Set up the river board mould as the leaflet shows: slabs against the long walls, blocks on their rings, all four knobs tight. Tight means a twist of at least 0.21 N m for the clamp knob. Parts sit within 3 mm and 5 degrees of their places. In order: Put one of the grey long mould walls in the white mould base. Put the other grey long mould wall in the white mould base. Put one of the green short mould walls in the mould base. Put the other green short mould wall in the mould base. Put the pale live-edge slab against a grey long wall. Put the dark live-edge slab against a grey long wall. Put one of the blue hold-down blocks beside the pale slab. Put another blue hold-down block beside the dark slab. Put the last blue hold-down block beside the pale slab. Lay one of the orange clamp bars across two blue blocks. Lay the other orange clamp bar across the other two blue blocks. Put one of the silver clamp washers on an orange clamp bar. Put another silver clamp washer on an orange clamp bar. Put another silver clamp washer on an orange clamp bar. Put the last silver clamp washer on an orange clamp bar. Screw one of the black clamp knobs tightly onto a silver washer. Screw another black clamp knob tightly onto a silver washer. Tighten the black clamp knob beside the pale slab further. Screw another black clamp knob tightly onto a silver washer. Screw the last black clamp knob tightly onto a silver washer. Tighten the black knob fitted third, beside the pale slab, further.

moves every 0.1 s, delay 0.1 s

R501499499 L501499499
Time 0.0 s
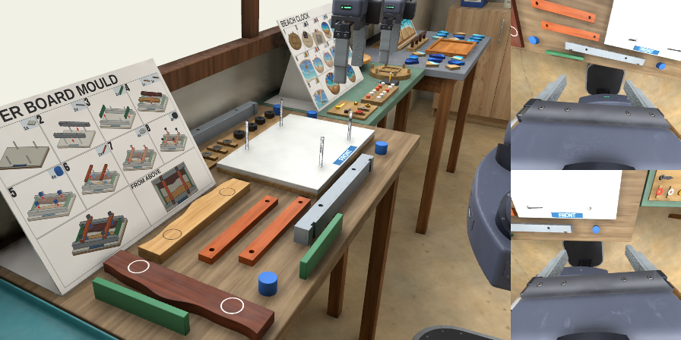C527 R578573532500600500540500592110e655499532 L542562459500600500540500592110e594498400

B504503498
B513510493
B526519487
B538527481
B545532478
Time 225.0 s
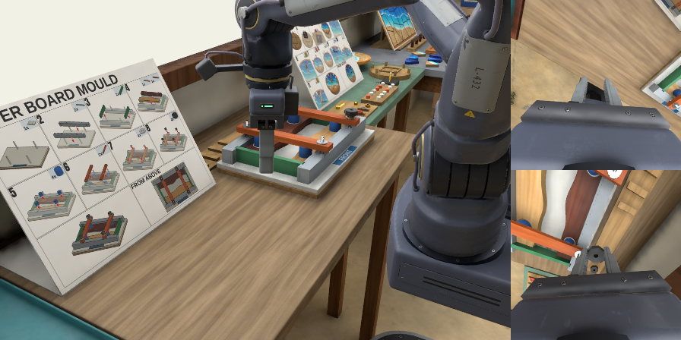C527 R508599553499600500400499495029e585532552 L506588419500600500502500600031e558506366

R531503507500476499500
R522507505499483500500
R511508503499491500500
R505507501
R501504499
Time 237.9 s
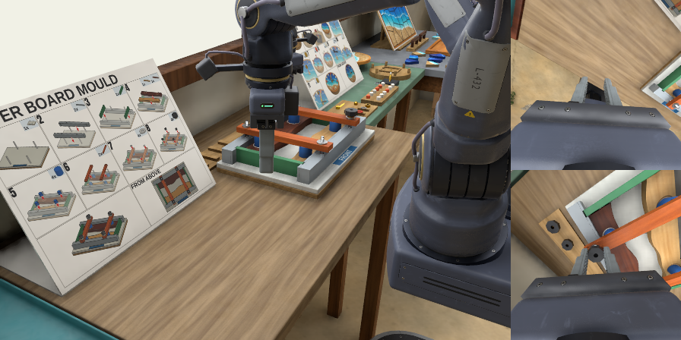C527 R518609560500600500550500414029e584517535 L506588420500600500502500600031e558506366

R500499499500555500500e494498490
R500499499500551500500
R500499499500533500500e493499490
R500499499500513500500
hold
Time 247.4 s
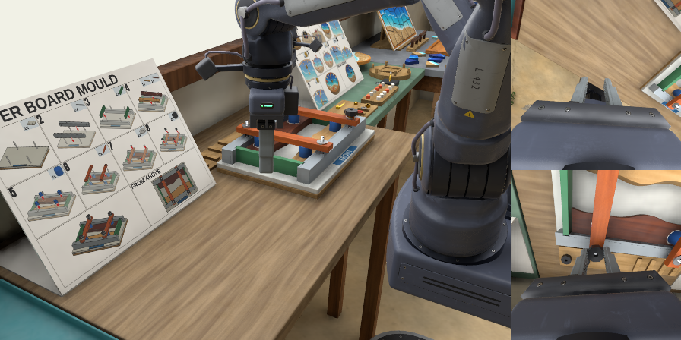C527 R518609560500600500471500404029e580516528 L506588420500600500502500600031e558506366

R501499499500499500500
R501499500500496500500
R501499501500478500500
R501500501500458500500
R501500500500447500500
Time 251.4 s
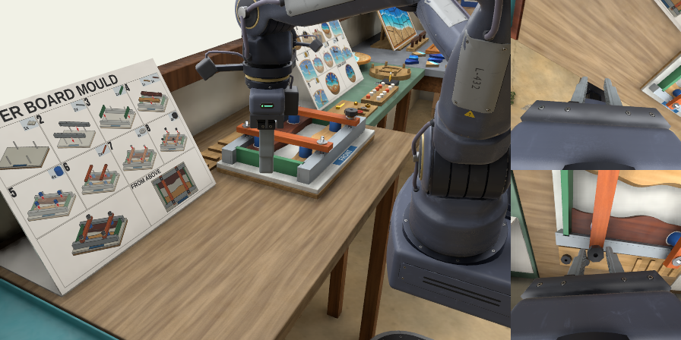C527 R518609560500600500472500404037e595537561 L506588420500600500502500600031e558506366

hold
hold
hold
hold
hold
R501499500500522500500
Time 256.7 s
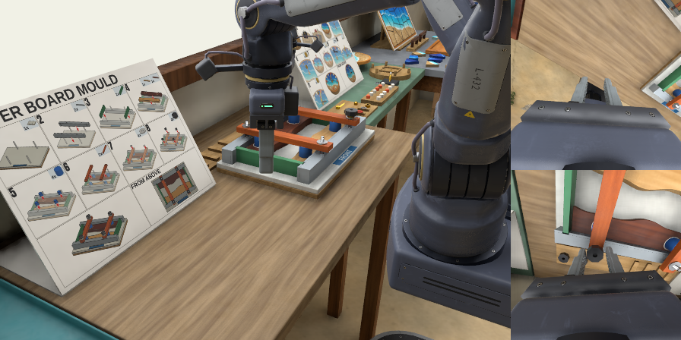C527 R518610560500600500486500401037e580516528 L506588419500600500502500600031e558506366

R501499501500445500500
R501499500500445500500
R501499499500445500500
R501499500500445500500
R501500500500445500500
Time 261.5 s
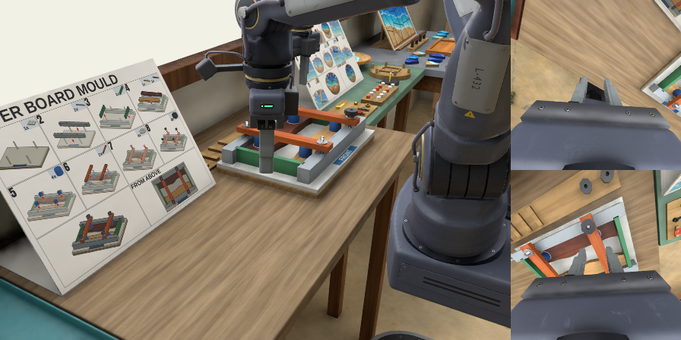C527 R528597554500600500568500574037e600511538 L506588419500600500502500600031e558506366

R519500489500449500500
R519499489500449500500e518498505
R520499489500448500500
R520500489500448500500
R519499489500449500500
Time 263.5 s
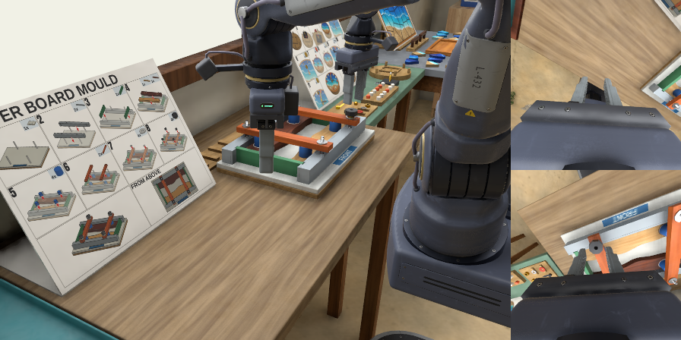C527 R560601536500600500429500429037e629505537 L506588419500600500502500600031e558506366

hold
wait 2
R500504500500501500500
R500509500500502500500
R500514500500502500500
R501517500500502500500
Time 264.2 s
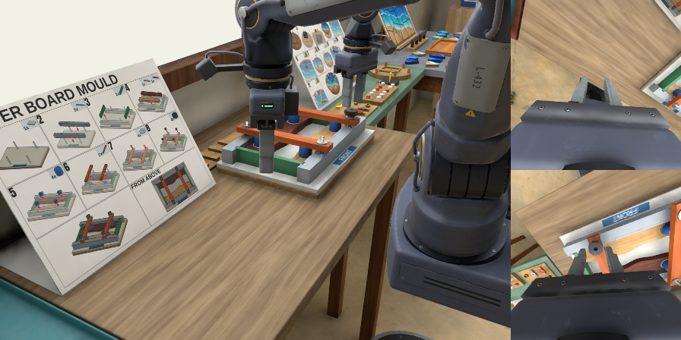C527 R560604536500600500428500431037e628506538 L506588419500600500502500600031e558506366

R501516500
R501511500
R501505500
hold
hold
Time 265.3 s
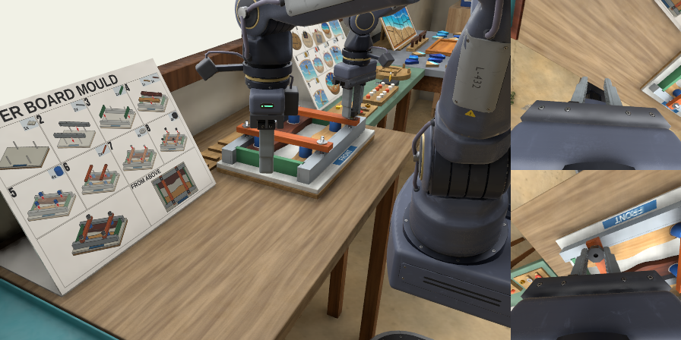C527 R560610536500600500427500432029e625508542 L506588419500600500502500600031e558506366

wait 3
R501499500500523500500
R500500500500546500500
R500500500500559500500
R500500500500558500500
R500500500500558500500
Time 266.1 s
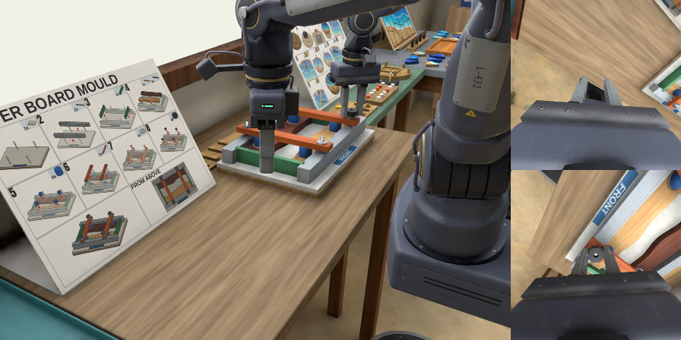C527 R560610536500600500401500486029e624507540 L506588419500600500502500600031e558506366

R501500500500559500500
R501500500500560500500
R501500500500559500500
R501500500500559500500
R501500500500559500500
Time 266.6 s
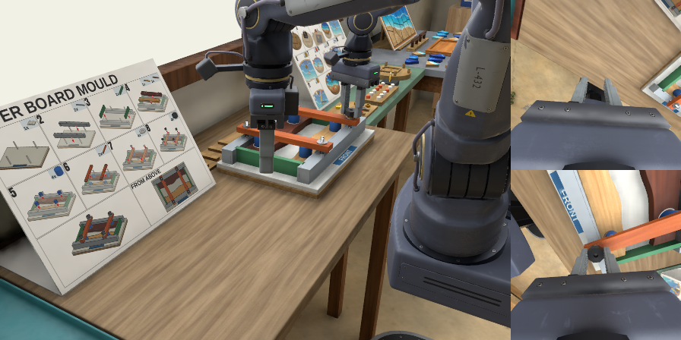C527 R560610536500600500438500578029e623504536 L506588419500600500502500600031e558506366

R501500500500559500500
R501500500500559500500
R501500500500560500500
R501500500500560500500
R500500500500559500500
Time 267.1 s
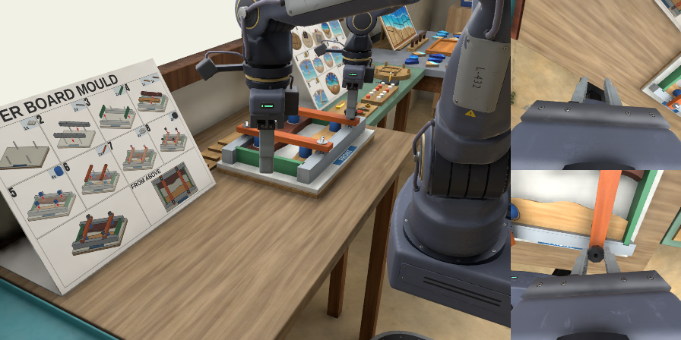C527 R560610536500600500536500593029e622503533 L506588419500600500502500600031e558506366

R500500499500558500500
R501500499500561500500e499499498
R501500499500562500500
R501500499500560500500
R500500499500555500500
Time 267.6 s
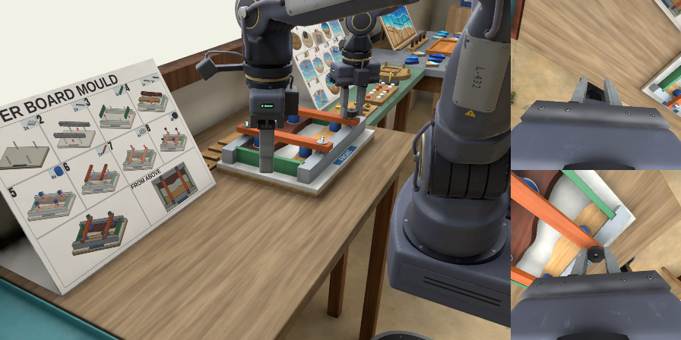C527 R560610536500600500599500517031e620502531 L506588420500600500502500600031e558506366

R500499500500536500500
R500499500501516500500
hold
hold
R500499499500515501500
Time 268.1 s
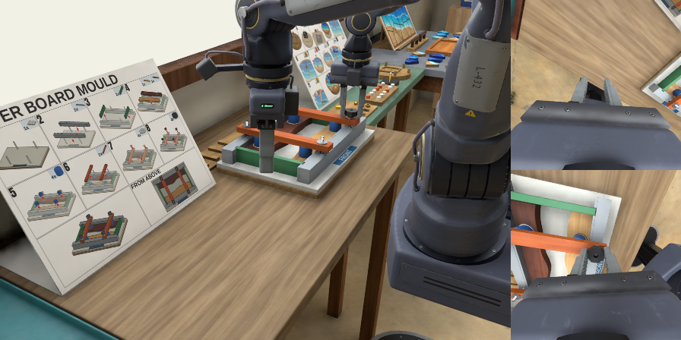C527 R560610536500600500597500475031e620501529 L506588420500600500502500600031e558506366

R500499499500531501500
R500499500500539500500
R501499500500536500500
R501499500500525500500
hold
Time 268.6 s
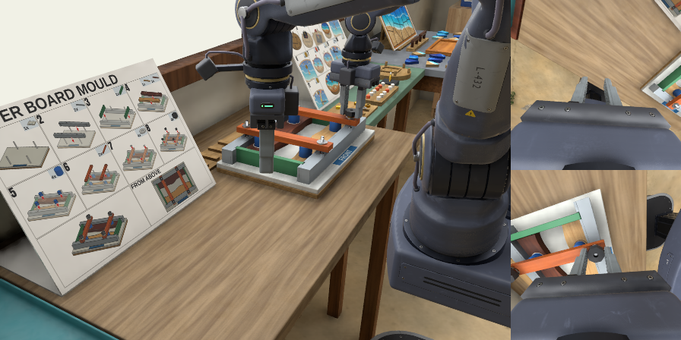C527 R560610536500600500573500431032e619501528 L506588419500600500502500600031e559506366

hold
hold
R501500500500501501515
R501500500500501501506
hold
hold
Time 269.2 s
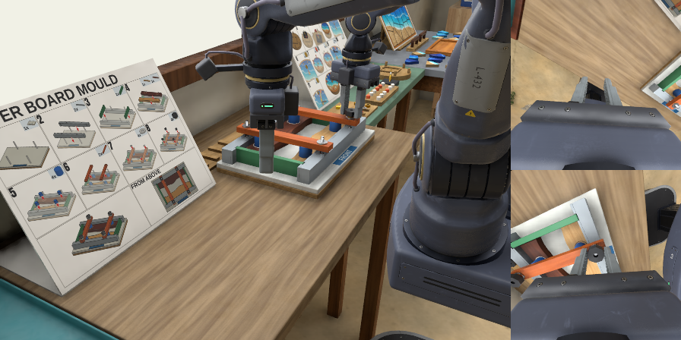C527 R560610536500600500570500428038e619501528 L506588419500600500502500600031e558506366

R501499500500501500500
hold
R501495500
R501488499
R499477500500497500503
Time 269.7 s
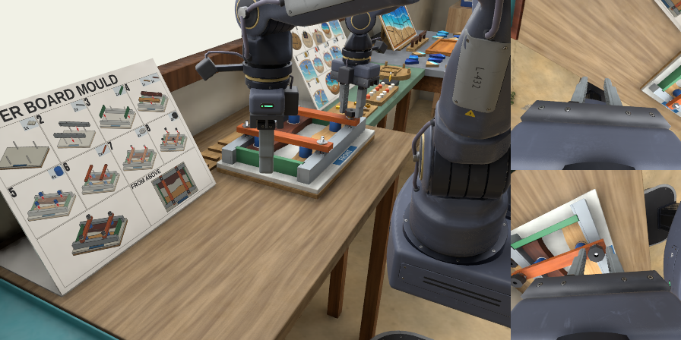C527 R560609536500600500569500428037e620501528 L506588420500600500502500600031e558506366

R497467503500492500500
R493469507500483500500
R488484510500474500500
R485496513500469500500
R483500515500467500500
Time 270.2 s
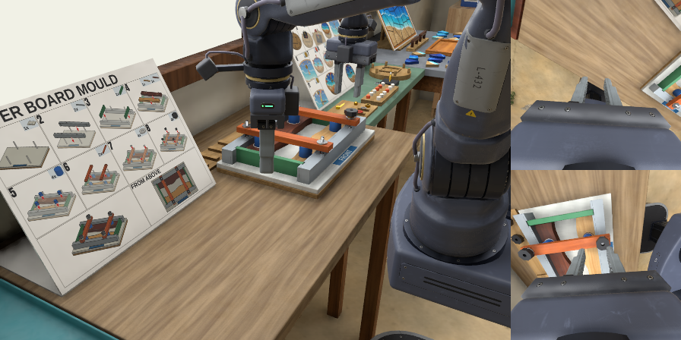C527 R557597538500600500583500445040e624500526 L506588419500600500502500600031e558506366

R482500516500466500500
R482500517500467500500
R481500520500466500500
R480499521500467500500
R478499523500466501500
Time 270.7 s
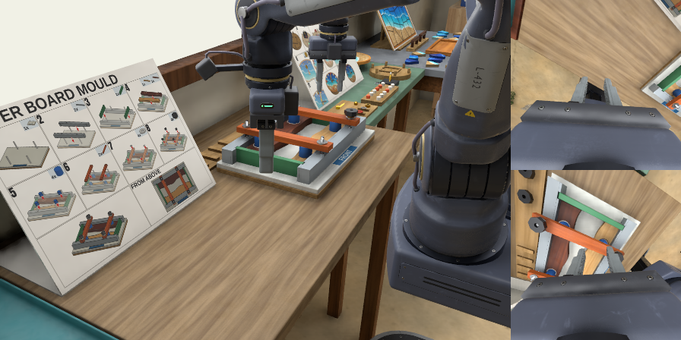C527 R546598548501600500600499507040e615503531 L506588420500600500502500600031e558506366

R476499525500466501500
R475500528501466500500e480517520
R474500530501467500500
R473500532500467501500
R471499534500466501500
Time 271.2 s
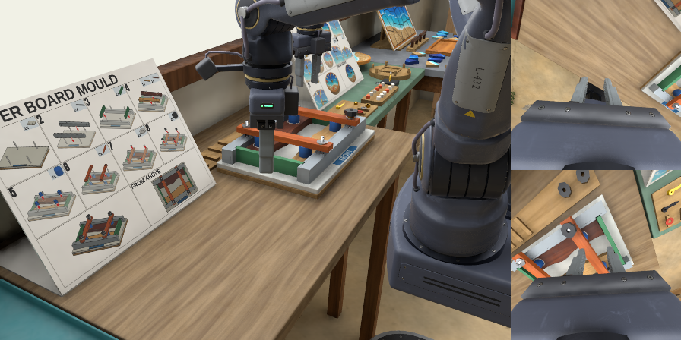C527 R533598562500600500579500561040e605511540 L506588420500600500502500600031e558506366

R469499536500466500500
R469500537501467500500
R469502538501467501500
R469506537501467501500
R475519530500474500500
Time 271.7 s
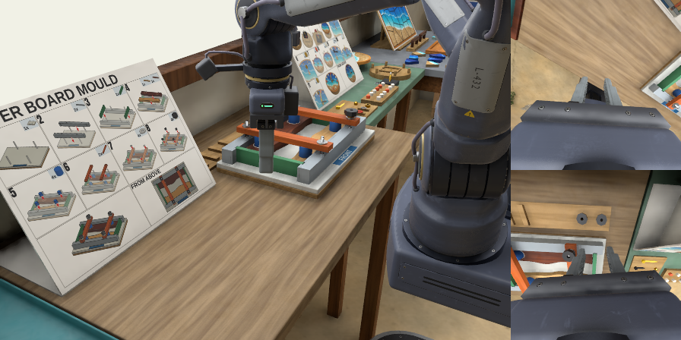C527 R516598581500600500531500595040e590526550 L506588420500600500502500600031e558506366

R486538517500486500500
R496546506501495501500
R500539501
R501526499
R501515499500500500500
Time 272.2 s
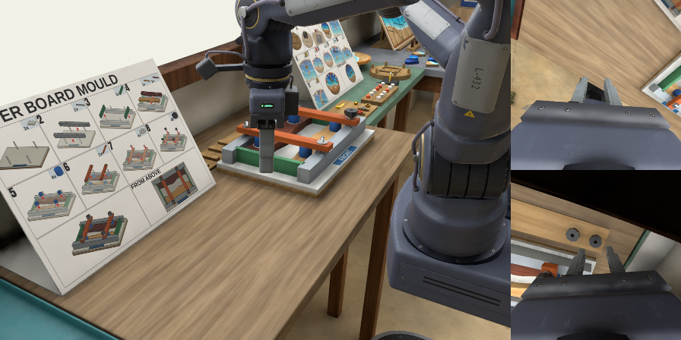C527 R511616587500600500512500599040e581540554 L506588420500600500502500600031e558506366

R501505500
hold
hold
R501500499
hold
hold
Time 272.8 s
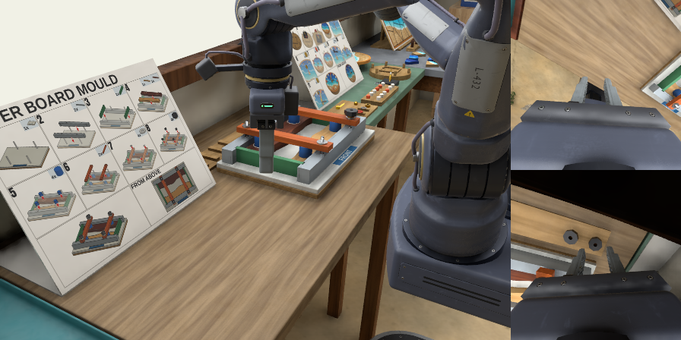C527 R511619587500600500512500599040e580541555 L506588420500600500502500600031e558506366

hold
R500504499
R500510499
R500518499500499500500
R500522499
R500520499
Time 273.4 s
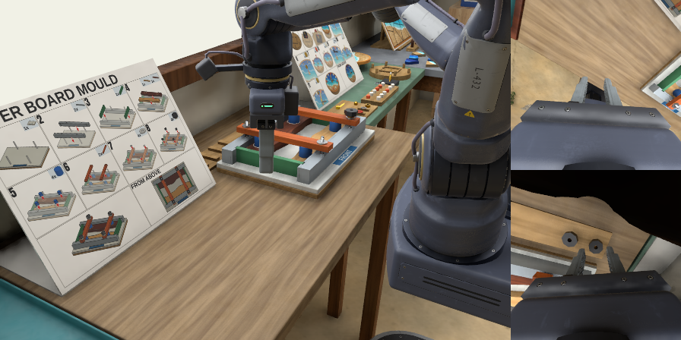C527 R511623587500600500512500599040e579543555 L506588420500600500502500600031e558506366

R501514500500500500460
R501507500
hold
hold
hold
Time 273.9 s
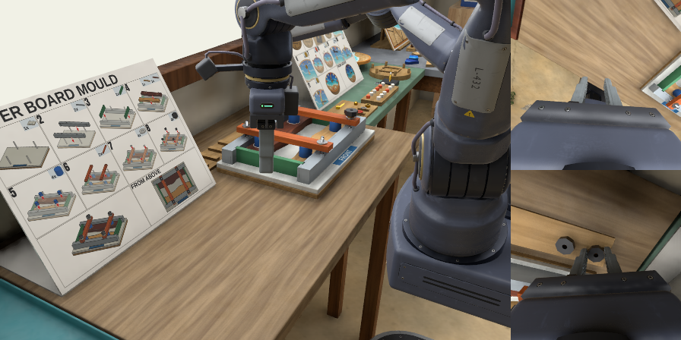C527 R511630587500600500511500599029e578546556 L506588420500600500502500600031e558506366

hold
R501498499
R501491499
R501481500
R501466500e505489498
R501453498500499500500
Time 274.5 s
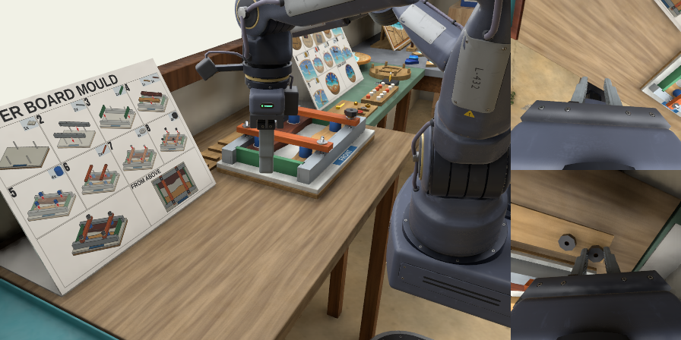C527 R511625587500600500511500599029e579544556 L506588420500600500502500600031e558506366

R503446492500496500500
R505449483500491500500
R509460470500484500500
R513472458500477500500
R515485450500472500500
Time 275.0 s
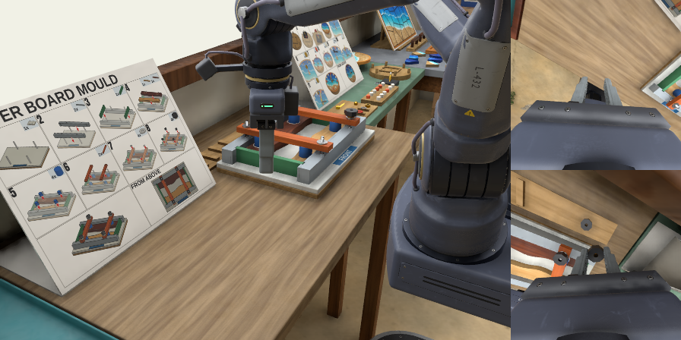C527 R513602578500600500495500600029e585532552 L506588420500600500502500600031e558506366

R516494448500471500500
R516499447500471499500
R516499446499471499500
R515499447499471500500e514488494
R516499446499470500500
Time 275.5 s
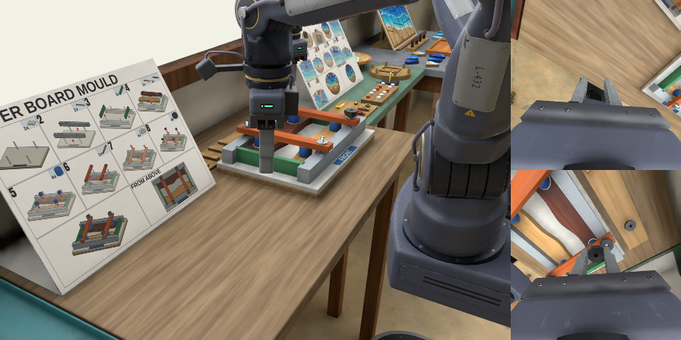C527 R521599551500600500446500584029e595519546 L506588419500600500502500600031e559506366

R516500448500471500500
R516500447500471500500
R516499447500471500500
R516499447499471500500
R516499448499471500500
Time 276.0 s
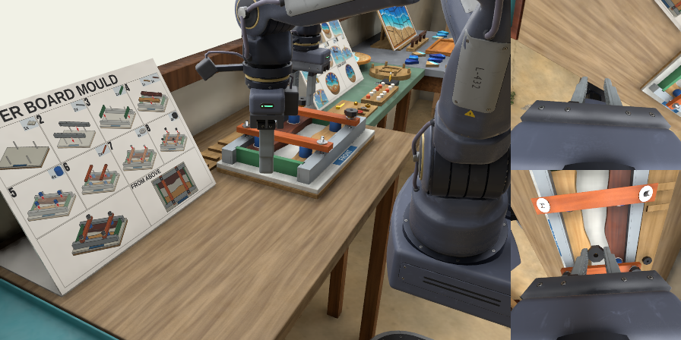C527 R529599524500600501411499546029e600513542 L506588419500600500502500600031e558506366

R516500448500471500500
R515499448500471500500
R515500450500472499500
R513503459499477499500
R509507472499485500500
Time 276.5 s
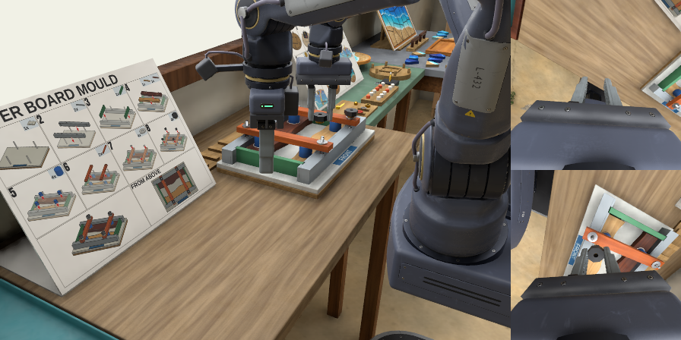C527 R537599498500600501400500496029e598511538 L506588419500600500502500600031e558506366

R505508485499492500500e491505502
R502507495
R501505500500500500500
R501503501
R501501500
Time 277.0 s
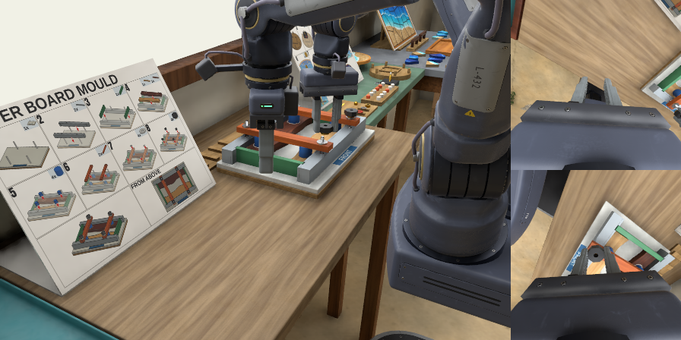C527 R538603493500600500401500486029e594513538 L506588419500600500502500600031e558506366

hold
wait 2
R500501504
R500503508
R500504510
R500504509
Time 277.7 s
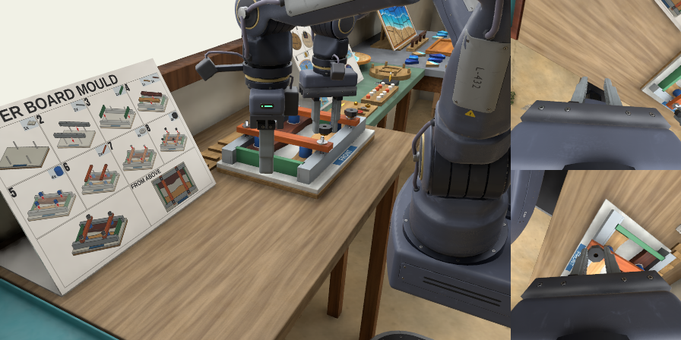C527 R538604494500600500401500486029e594513538 L506588419500600500502500600031e558506366

R500503505
R500503502
R501504500
R501504500
R501504500
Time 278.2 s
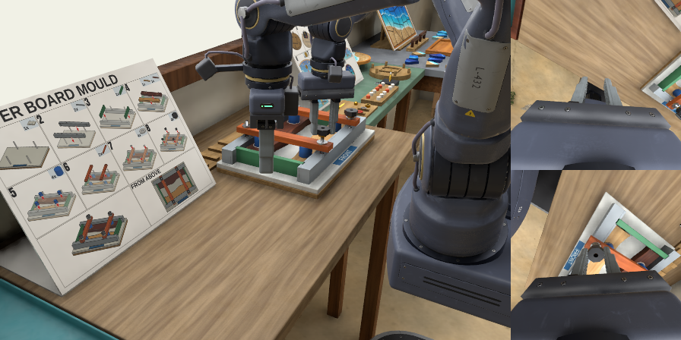C527 R538606497500600500401500486029e594514539 L506588419500600500502500600031e558506366

R501505500
R501504500
R501503500
hold
hold
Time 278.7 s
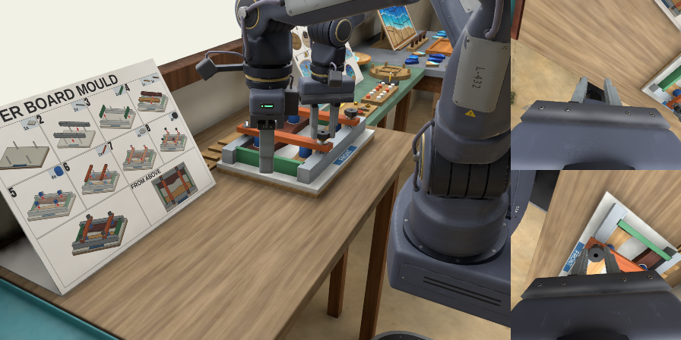C527 R538608497500600500401500486029e593514539 L506588419500600500502500600031e558506366

R501501500500523500500
R501500500500546501500
R501499500500557501500
R501499501500557500500
R501499501500557500500
